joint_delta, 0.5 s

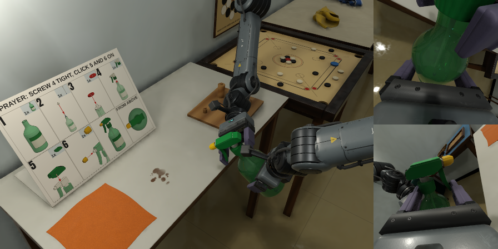R joints 31 8 -102 56 27 24 -91, 389 181 116, 32 94 -9, 68 -30 -67, 72. L joints 29 54 -80 91 -34 1 -116, 315 202 43, 0 -56 -83, -68 -61 41, 86. Torso joints 599. Base. Camera 643 749 705, -16 -76 -63, -98 20 0

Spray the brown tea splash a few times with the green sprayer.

R500500501499501500499499 L501501500500499500501495 B500500500
